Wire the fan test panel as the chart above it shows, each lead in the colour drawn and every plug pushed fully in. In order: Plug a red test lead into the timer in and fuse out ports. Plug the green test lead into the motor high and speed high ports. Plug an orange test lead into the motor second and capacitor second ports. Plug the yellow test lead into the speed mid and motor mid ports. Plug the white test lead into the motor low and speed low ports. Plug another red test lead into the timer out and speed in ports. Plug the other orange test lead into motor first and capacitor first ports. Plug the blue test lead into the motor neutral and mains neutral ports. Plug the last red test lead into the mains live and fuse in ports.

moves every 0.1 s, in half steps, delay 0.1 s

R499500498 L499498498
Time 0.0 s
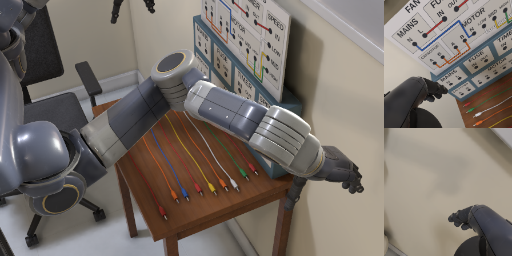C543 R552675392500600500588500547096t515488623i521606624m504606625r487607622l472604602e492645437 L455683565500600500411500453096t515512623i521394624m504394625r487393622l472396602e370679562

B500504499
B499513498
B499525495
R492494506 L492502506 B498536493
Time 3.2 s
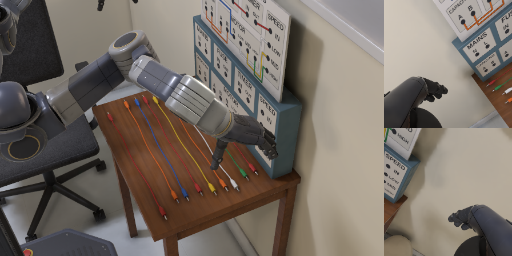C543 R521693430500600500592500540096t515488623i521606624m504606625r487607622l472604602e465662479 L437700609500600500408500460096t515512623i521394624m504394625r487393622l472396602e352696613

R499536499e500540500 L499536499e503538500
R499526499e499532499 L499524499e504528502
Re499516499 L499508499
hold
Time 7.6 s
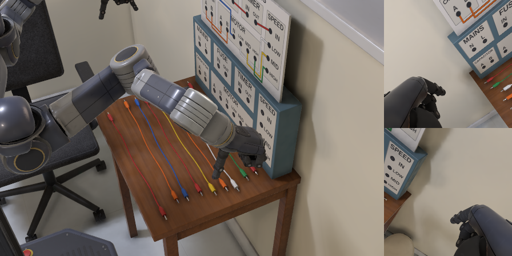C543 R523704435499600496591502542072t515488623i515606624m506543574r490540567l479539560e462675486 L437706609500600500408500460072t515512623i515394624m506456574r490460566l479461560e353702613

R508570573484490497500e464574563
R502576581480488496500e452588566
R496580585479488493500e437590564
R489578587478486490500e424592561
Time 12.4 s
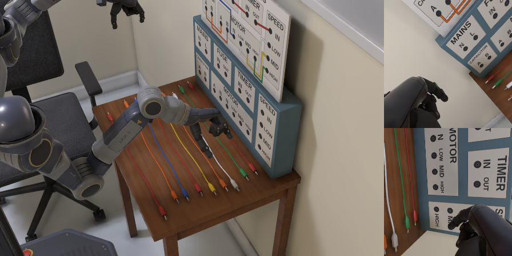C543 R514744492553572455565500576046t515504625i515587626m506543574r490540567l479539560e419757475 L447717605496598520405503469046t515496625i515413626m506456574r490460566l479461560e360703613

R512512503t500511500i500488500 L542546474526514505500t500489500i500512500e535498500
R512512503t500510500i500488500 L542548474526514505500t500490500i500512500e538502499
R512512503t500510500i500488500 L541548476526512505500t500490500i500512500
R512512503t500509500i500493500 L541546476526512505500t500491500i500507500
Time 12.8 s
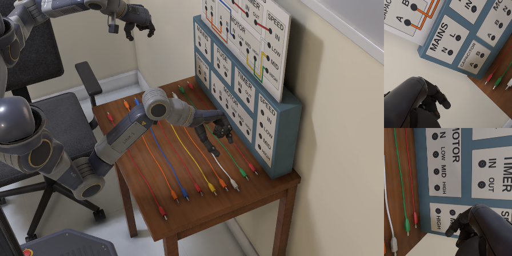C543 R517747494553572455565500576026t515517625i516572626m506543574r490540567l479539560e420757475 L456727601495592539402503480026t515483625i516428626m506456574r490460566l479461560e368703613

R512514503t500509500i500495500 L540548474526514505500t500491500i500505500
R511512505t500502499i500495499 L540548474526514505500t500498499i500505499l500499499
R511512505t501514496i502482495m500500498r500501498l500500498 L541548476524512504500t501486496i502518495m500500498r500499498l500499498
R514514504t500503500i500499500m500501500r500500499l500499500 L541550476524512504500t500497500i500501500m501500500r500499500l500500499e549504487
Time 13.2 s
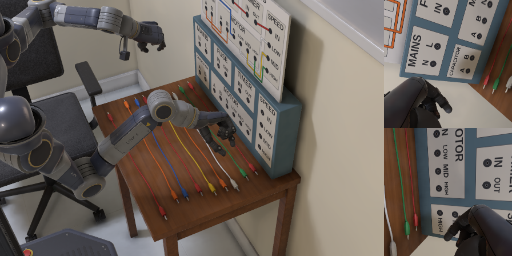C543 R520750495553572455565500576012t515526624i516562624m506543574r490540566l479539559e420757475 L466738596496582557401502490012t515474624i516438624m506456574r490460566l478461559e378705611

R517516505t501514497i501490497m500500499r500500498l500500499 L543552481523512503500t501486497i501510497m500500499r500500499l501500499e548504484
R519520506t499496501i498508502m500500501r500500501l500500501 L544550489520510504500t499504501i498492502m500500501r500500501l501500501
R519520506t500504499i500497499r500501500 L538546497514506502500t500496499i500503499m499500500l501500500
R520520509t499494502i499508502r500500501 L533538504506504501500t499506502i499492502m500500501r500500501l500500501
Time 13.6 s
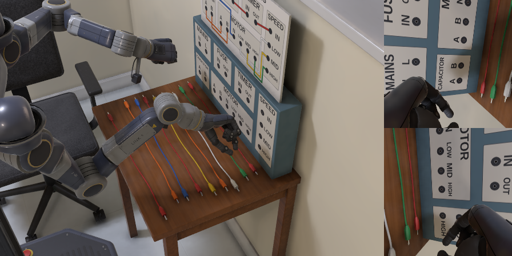C543 R524755497553572455565500576006t515532623i516560624m506543574r490540566l479539559e421756475 L475749595498573569400500497005t515468623i516440624m506456574r490459566l479461559e388707607

R520520509 L529534508503502499500
R520520509 L530534511
R522522510 L530534511
R523524508 L530534511500502500500
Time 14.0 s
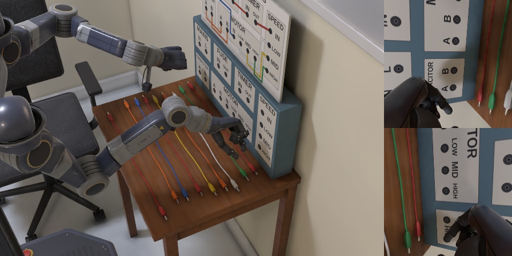C543 R529760499553572455565500576011t515528624i516565625m506543574r490540566l479539559e423755475 L482757597498572570400500498011t515472624i516435625m506456574r490459566l479461560e392711604

R523524508 L531534513e518508488
R522522510 L529532513
R520520509 L528528512
R517518507 L525526508
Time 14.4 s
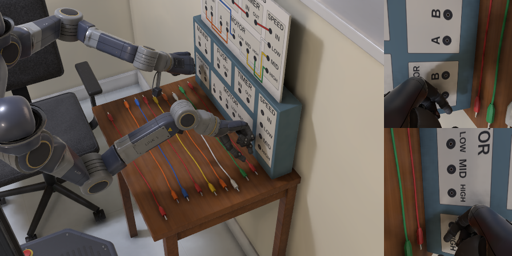C543 R535765501553572455565500576011t515528624i516565625m506543574r490540566l479539559e426754476 L489764601499572570400500498011t515472624i516435625m506456574r490459566l479461560e396713602

R509510504 L514514504
hold
hold
hold
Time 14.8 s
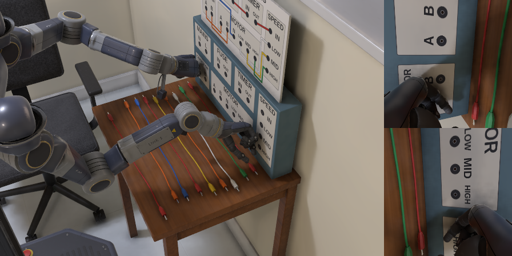C543 R536767502553572455565500576011t515528624i516565625m506543574r490540566l479539559e426753477 L491766601499572570400500498011t515472624i516435625m506456574r490459566l479461560e397714601

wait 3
R499498497
hold
hold
L499496497e498514495
Le490544487
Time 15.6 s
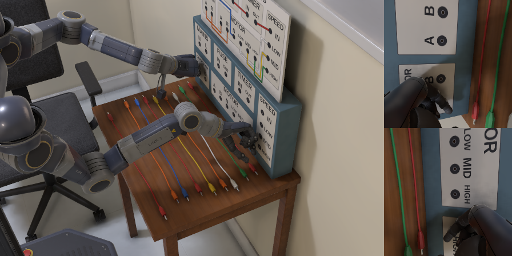C543 R536766502553572455565500576011t515528624i516565625m506543574r490540566l479539559e426753476 L491766601499572570400500499011t515472624i516435625m506456574r490459566l479461560e397714601

Le485564478
Le487570470
Le489566465
Le491562461
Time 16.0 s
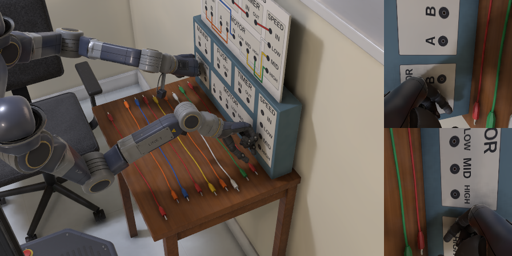C543 R536766502553572455565500576011t515528624i516565625m506543574r490540566l479539559e426753477 L491766601499572569400500499011t515472624i516435625m506456574r490459566l479461560e394726597

Le493558456
Le496554453
Le499550452
Le500546450
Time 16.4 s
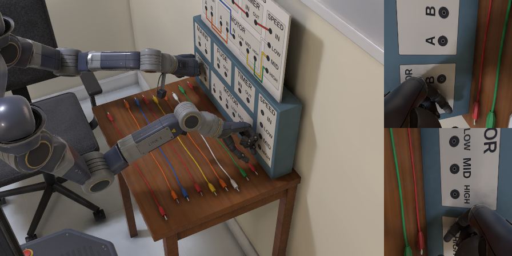C543 R536767502553572455565500576011t515528624i516565625m506543574r490540566l479539559e426753476 L491766601499572569400500498011t515472624i516435625m506456574r490459566l479461560e391742585

Le503540449
Le503534449
Le505530448
Le507526449
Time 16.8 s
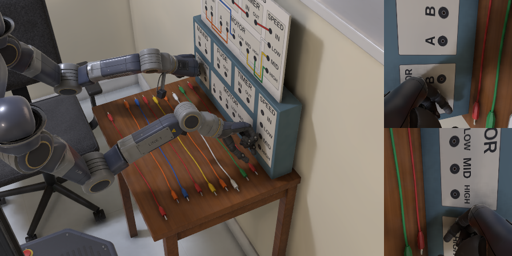C543 R536766502553572455565500576011t515528624i516565625m506543574r490540566l479539559e426753477 L491766601499572569400500498011t515472624i516435625m506456574r490459566l479461560e392748576

Le508522451
Le508518451
Le510514452
Le509510454
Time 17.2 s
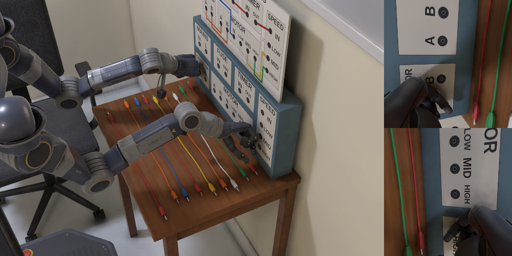C543 R536766502553572455565500576011t515528624i516565625m506543574r490540566l479539559e426753477 L491766601499572569400500498011t515472624i516435625m506456574r490459566l479461560e393753565

hold
hold
hold
R502520501496502494500 L502520501507500499500
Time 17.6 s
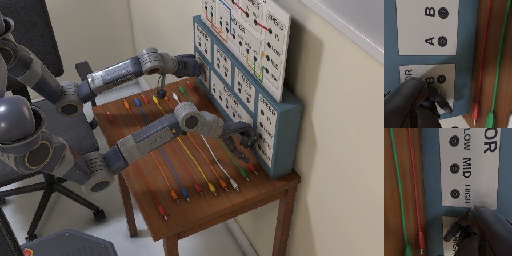C543 R536767502553572455565500576011t515528624i516565625m506543574r490540566l479539559e426753476 L491766601499572569400500499011t515472624i516435625m506456574r490459566l479461560e394755559

R507542503491504490500 L508542501513502499500
R507550505491502490500 L509552500515502500500
R505544504493500491500 L509546500512502498500
R502538501496500494500 L504540500506502501500
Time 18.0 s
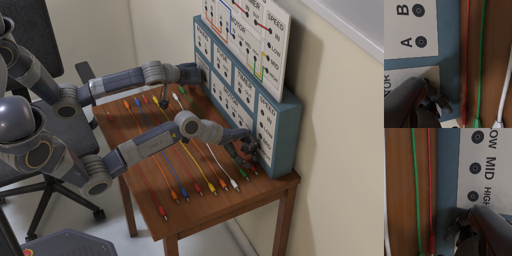C543 R538776503557565450566500575011t515528624i516565625m506543574r490540566l479539559e424755474 L493776602500565576400500500011t515472624i516435625m506456574r490459566l479461560e392756557

R498532499 L500532500
R498518499 L498518499
R499508497
hold
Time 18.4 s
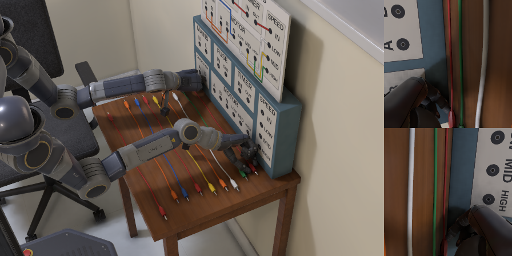C543 R538780503558564450566499575011t514528624i515565625m506543574r490540566l479539559e424756473 L493780602500564577400500500011t514472624i515435625m506457574r490459566l479461560e391757557

hold
R499504497t501505500i500497500 L498504499t501495500i500504500
R499500497 L498500499
Rt501505500i500496500 Lt501495500
Rt501505500i501495500 Lt501495500i501505500
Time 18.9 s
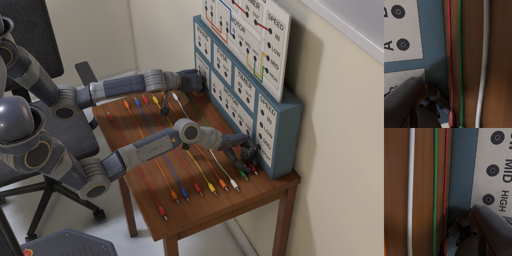C543 R538780503558564450566499575008t514531624i515564625m506543574r490540566l479539559e424756474 L494779602500564577400500500008t514469624i515436626m506457574r490459566l479461560e391757557

Rt501505500 Li501506500
Rt501505500i501494500 Lt501495500i501506500
Rt501502499i501496499 Lt500495500i501506500
R499502497t501507497i501491497m500500498r500500498l500500499 Lt500497499i501507498
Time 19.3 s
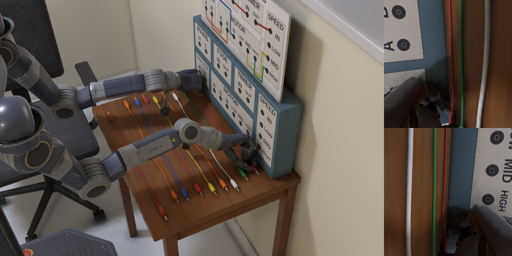C543 R538779503558564450566499575003t515535625i515562626m506543574r490540566l479539559e424756473 L494779602500564577400500500002t515465625i515438626m506457574r490459566l479461560e391757557

Rt501512496i502486495m500500497r500500497l501500497 Lt501492497i502512496m500500498r500500498l500500498
Rt501514495i502486495m500500497r500500497 L497502501t502487495i503516494m500500497r500500497l501500497
Rm500500497r500500497l501501497 Lt502485494m500500497
R497498497t502512496i502487495m500500497r500500497 L497500501t502485495i503515495m500500497r500500497l501499497
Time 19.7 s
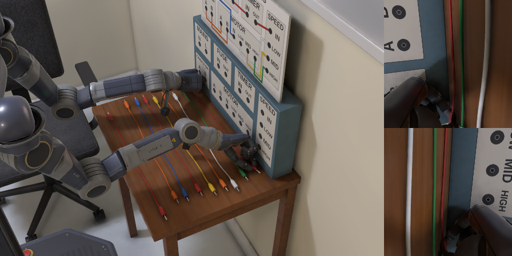C543 R538779503558564450566499575000t514537624i516559625m506544572r490540563l479539557e424756474 L494779602500564577400500500000t515464624i516441626m506457572r490459564l479461558e391757557

R497486497m500500497r500500497l500500498 L496486498m500500497r500500497
R494472498500498500500t502510497i502489497m500500497r500500497l500500498 L493472497500502500500m500500497l500500498
R486464498500488500500t501506498i501493498m500500497l500500498 L487464490501510498500t502487496i501513496m500500497r500500497l500500498
R474466495500480500500t501505499i501495499m500500497r500501498l500501498 L479466484500518500500t501491497i500508497m500500497l500500498
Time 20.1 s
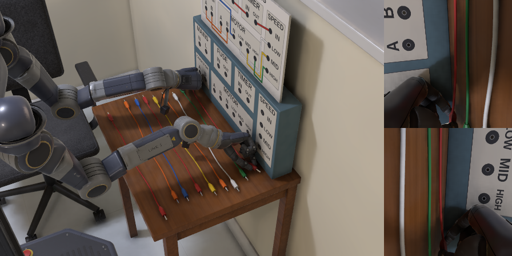C543 R538776503559564451565500576000t515537624i516559625m506544568r490540559l479540554e423756473 L493776601502564577400500502000t515464624i517441626m506456568r490460561l479460555e390757557

R470468494500478500500 L476468481500524500500t501493498i500507498m500500497r500499497l500499498
R470470494500478500500t501507498i501494498m500501498r499501499l500501499 L477470482500524500500m500499498
R476474496500480500500t501508497i501492497r499501499 L481474483500520500500t502491498i501508498r500499499l500499499
R482480497500484500500t501507498i501494498 L486480487500514500500t502492498i501507498r500499499
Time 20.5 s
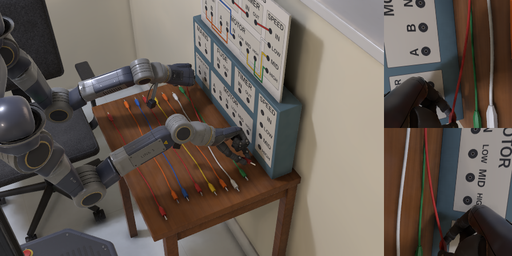C543 R532769502566564461551500586001t515536624i516559625m506545565r490541558l478541552e420759467 L489769597515564576402500519001t515464624i516441626m507456565r490459558l478459553e383760556

R490490498t501506498r500501499 L492488494500508500500r500499500
R496496498r500501500 L496496498
R498498499
Rm500500501
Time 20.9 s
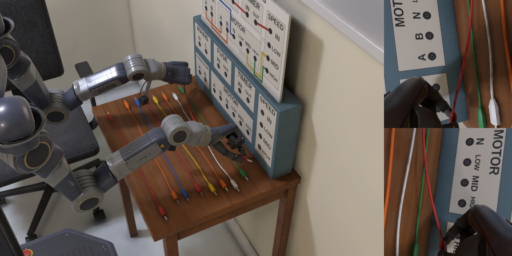C543 R530767502568564465546500589002t515536624i516559625m506545564r490542557l478541552e420760466 L488767596519564575403500524001t515464625i516441626m507455565r490458558l478459552e382760556

hold
hold
R498498499
R497498501
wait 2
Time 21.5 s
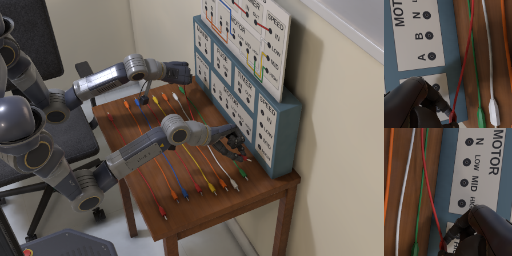C543 R530767502568564465546500589002t515536624i516559625m506545565r490542558l478541552e420760466 L488767596519564575403500524001t515464625i516441626m507455565r490458558l478459552e382760556

hold
R487496501503492499500t502508498i501493498m500500499 L490496489496508498500t501490497i502509497
R472494499506482501500t502509498r500501499 L481494479495518496500m500500499r499499499
R460492498511474500500m500500498l500501499 L474492469494524493500t501489496m500500498l500500499
R452490499512470498500t501510497i501491497 L468490462493530491500i501509497
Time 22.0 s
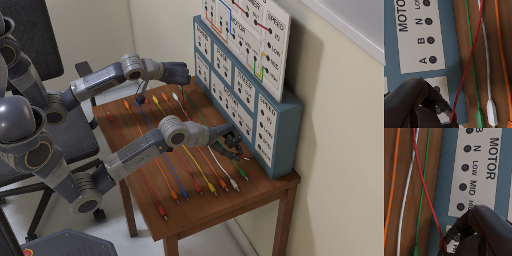C543 R526766503571565473538497592001t515536624i516560625m506545564r490543557l478541552e416762461 L486767593526565571405503532001t515464625i516441626m507455564r490457557l478459552e377762555

R451488503512468498500t501509497r500500499 L469488461491534490500t501488496i501510497r500500499
R456484507513468499500t501511496i501489496 L476484459491534490500
R468470514513468499500t502513495i502487495 L495470456491532490500t501487496i501513496
R482458523513466501500t502515495i502486495 L514456454491532490500t502485495i502515495l500499500
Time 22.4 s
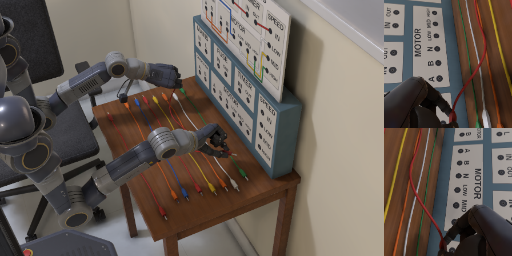C543 R516763505575566497515487598001t515536624i516559625m506545563r490543556l478542551e413764455 L481763584548566558417513554001t515464624i516441626m507455563r490457556l478459551e370764552

R490450528513466501500t503517493i503484494e531492524 L522450453493534491500t502487496i502512496
R492448529513466499500t503519492i503482493 L525450452493534491500t502484495i502514495
R489448530513466499500t502516494i502485495 L526448450491534490500t502482494i503516494
R490448528513468501500t502514495i502487495 L526446450491534490500t502484494i502514495
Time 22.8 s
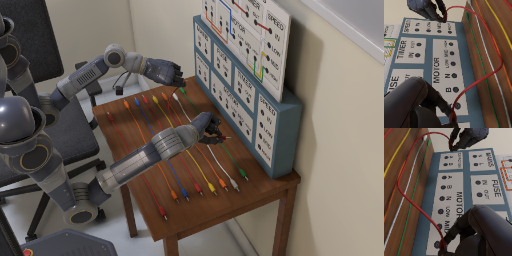C543 R514754511573565520492479597000t515537624i517559625m506545563r490543556l478542551e418763458 L486754574563565542432521570001t515464624i516441626m507455563r490457556l478458551e373763556

R492448529513468501500t502515494i502485494 L526446450491534490500t502487495i502512496
R494448530513468499500t502513495i502486495 L526448450491534490500t501490496i501509497r500499499
R494448530513466499500t502507498i501493498m500500499 L528448451491534490500t501490497
R493448532513466499500t501508498 L529450454491534490500t502487496i502511496
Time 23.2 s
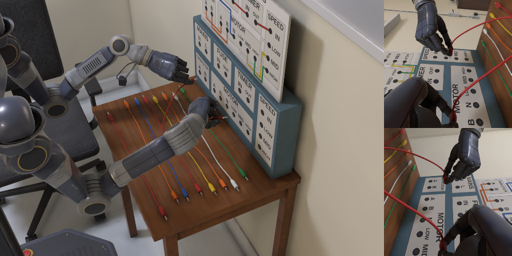C543 R512741520564561546466469589000t515536624i516559625m506545563r490543556l478542551e430757464 L494741561577561517457531585001t515464624i516441626m507455563r490457556l478458551e383757565

R499454532511472500500 L531456459491530492500t501489497i501509497
R508466532509476500500 L536464468492524492500
R521482531506484501500 L544480484496516494500
R535498530 L548496499
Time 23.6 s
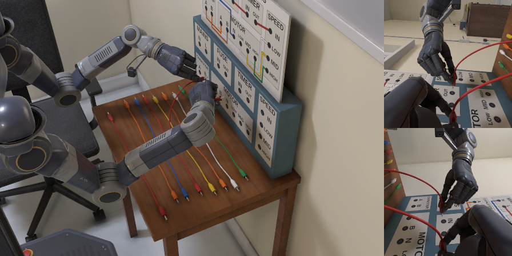C543 R512733527554557562450463578001t515536624i516559625m506545562r490543556l478542551e438752467 L501733552582557498476537590001t515464624i516441626m507455563r490456556l478458551e391752569

R536504527 L545506506
R530506522501500498500t502510497i501491497 L536506507
R517502512t502509498i501492498 L519502506
hold
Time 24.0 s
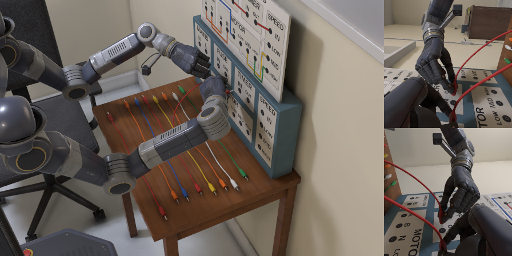C543 R519733534552556564447462576001t515536624i516559625m506545562r490543556l478542551e444747470 L511733553583556495479538590001t515464624i516441626m507455563r490456556l478458551e398747571

Rt501508497
hold
R498500499 L498500499
hold
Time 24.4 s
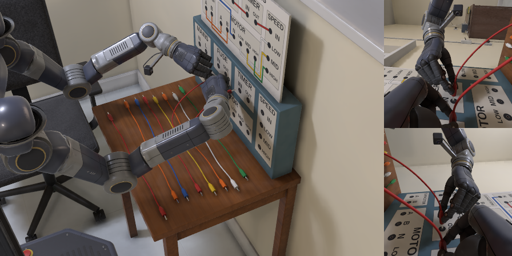C543 R520733534552556564447462576001t515536624i516559626m506545562r490543556l478542551e444747470 L512733554583556496479538590001t515464624i516441626m507455563r490456556l478458551e398747571

hold
R498500499 L498500499
hold
hold
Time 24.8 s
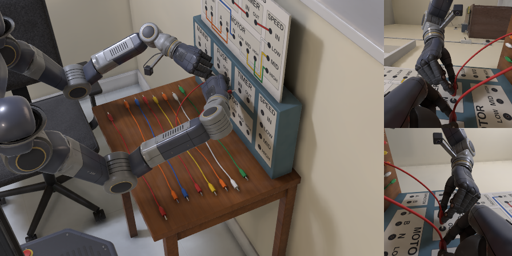C543 R520733534552556564447462576001t515536624i516559626m506545562r490543556l478542551e444747470 L512734554583556496479538590001t515464624i516441626m507455563r490456556l478458551e398747571

hold
hold
hold
hold
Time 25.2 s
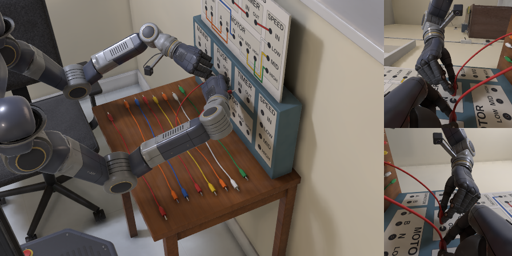C543 R520734534552556564447462576001t515536624i516559626m506545562r490543556l478542551e444747470 L512734554583556496479538590001t515464624i516441626m507455563r490456556l478458551e398747571

hold
hold
R503498497499502502500 L498500504501502498500
R508498497498502506500 L501500507502502496500
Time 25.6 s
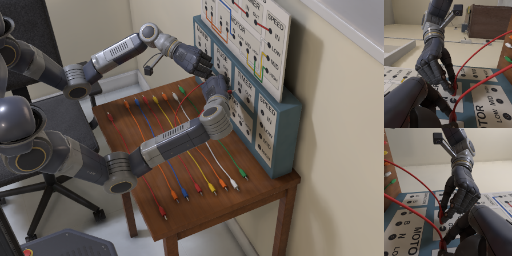C543 R520734534552556564447462576001t515536624i516559626m506545562r490543556l478542551e444747470 L512734554583556496479538590001t515464624i516441626m507455563r490456556l478458551e399747571

R512498497 L504498511
R512498497 L506498511501500498500
R508498497 L505498509
R505498498 L502498505
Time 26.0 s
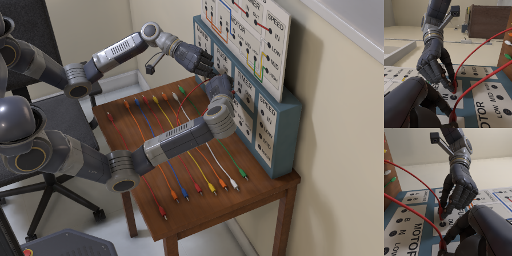C543 R523734534551558563449462577001t515536624i516559626m506545562r490543556l478542551e446745470 L513734556584554495480538590001t515464624i516441626m507455563r490456556l478458551e399746571

hold
R500498500 L500498500
R501498503 L503498499
L503500499
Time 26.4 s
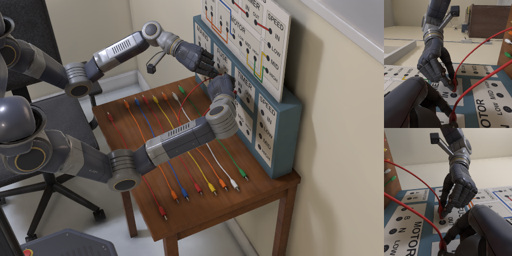C543 R524733534551558563449462577001t515536624i516559626m506545562r490543556l478542551e447744470 L514734557584554495480538590001t515464624i516441626m507455563r490456556l478458551e400746572

R502498501 L503500499
R504500502 L504498500
R504500502 L504498502t502487496i502510497
R504500502t501510497i501490496 L504500502t502485495i502512496
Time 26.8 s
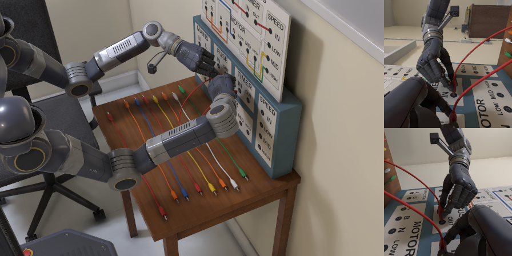C543 R524733534551558563449462577001t516536624i516559626m506545562r490543556l478542551e448744470 L514734557584554495480538590001t515464625i516441626m507455563r490456556l478458551e400745572

R506500502t501512496i501488495 L506500502t502483494i503514495
Rt501514496i502486495 L506500502t501481493i502517494
R506502501t501516495i503485495 L506502502t501480492i503519493
R508502501t501518494i503483494 L507502503t501479491i503520492
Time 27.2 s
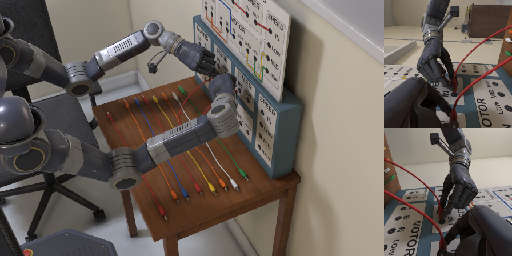C543 R525733534551558563449462577000t517537624i516559625m506545562r490543556l478542551e448744471 L515733557584554495481538591000t517463624i516441626m507455563r490456556l478458551e401745572

R510502502t500518493i503481492 L508502506
R507502503 L505502504t501480492
R506500501 L504502506
R508502501 L508502506
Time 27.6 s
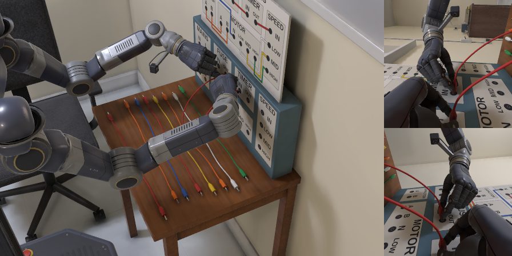C543 R526734535551558563449462577000t516537624i516559625m506545562r490543556l478542551e449743471 L516734557584554495481538591000t516462624i516440626m507455563r490456556l478458551e401744572

R511502505 L511502505
R510500507 L511502505
R511500505 L512502507
R514502504
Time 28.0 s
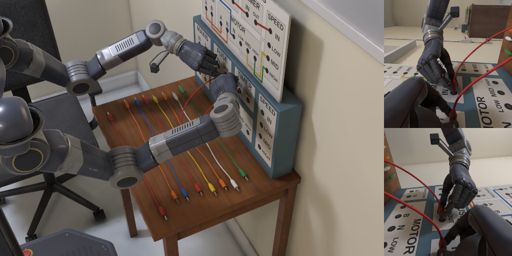C543 R526733535551558563448462577000t517538624i516559625m506545562r490543556l478542551e449742471 L516734557584554495481538591000t517462624i516441626m507455563r490456556l478458551e402744572

R514504502 L511504509
R514504502t498517493 L512504512
R515504505 L513504510t498481492
R515502506 L514504508
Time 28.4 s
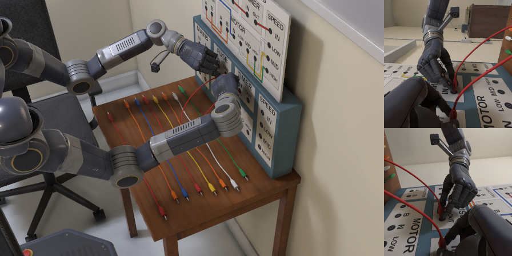C543 R527733535551558564448462576000t518538624i516559625m506545562r490543556l478542551e450742471 L516734558584554495481538591000t518461624i515440626m507455563r490456556l478458551e403743572

Rt497516494
hold
Lt497483493i504522492
hold
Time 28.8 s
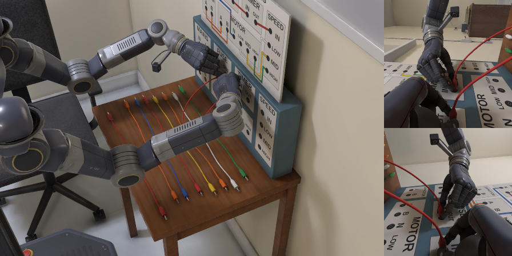C543 R528733535551558563448462577000t518538624i516559625m506545562r490543556l478542551e451741471 L517734558584554495481538591000t518461624i515440626m507455563r490456556l478458551e403743572

hold
Rt496516494
hold
Rt498508497i502490497 L506504502t498491497i501512496
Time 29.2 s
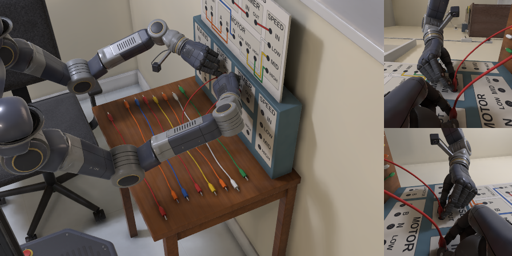C543 R528733535551558563448462577000t518538624i516559625m506545562r490543556l478542551e451741471 L517734558584554495481538590000t518461624i517439626m507455563r490456556l478458551e403743572

R504502502t501500500i500499500 L504504502t500499500i500501500
R500502500500504500500t500498500i500501500 L500504500500496500500t500501500i500499500
R496504500500508500500t500497500i500502500e483510508 L497502497499492502500t500503500i500497500
R487502499500510500500i500502500 L491502492499490506500t500504500i500497500
R480500496500510500500 L483498488499488506500t500506500i500498499m500500502r500501502l500500501
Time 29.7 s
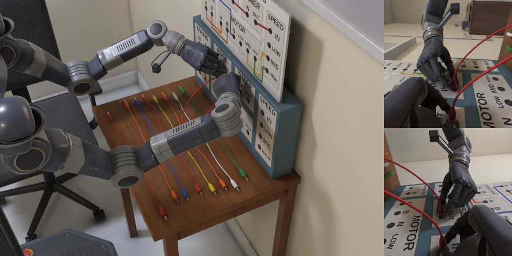C543 R528734536553558561452461579004t518535624i516563625m506545562r490543556l478542551e447744472 L518734558583555498477538589003t518463624i516436627m507455563r490456556l478458551e402745572

R479496493499510502500t500499500 L480494485498488504500t498505500i499499499m500503504r500502506l501502504
R479496493499512502500t499497501m500500502r500499504l500500502 L480496485498488504500t498504500i499501499m500501507r500501504
R480500496500510500500t498496501m500499507l501498505 L483498488498488504500m500502505r500502506l501502505
R482500497500510500500m500499505r500497504l501497504 L485500489498488504500m500498505l500500503
